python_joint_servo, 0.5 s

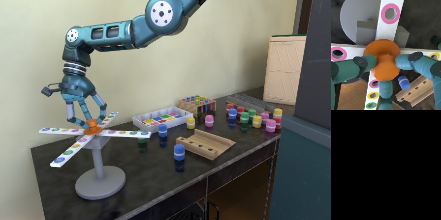R joints -56 41 46 25 -82 99, 361 429 236, 18 -18 -97, 67 -70 25, 30, tips 0 -23 151, 20 11 151, -21 12 151. Torso joints 827. Base. Camera -312 374 475, 91 -26 -32, -29 -96 -4
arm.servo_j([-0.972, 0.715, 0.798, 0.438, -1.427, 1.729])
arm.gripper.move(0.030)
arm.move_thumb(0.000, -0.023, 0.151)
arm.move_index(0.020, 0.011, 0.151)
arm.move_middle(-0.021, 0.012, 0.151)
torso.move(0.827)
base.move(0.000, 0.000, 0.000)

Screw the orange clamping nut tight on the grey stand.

arm.servo_j([-0.975, 0.705, 0.816, 0.420, -1.373, 1.872])
arm.gripper.move(0.016)
arm.move_thumb(0.000, -0.007, 0.144)
arm.move_index(-0.001, -0.001, 0.138)
arm.move_middle(0.001, -0.002, 0.138)
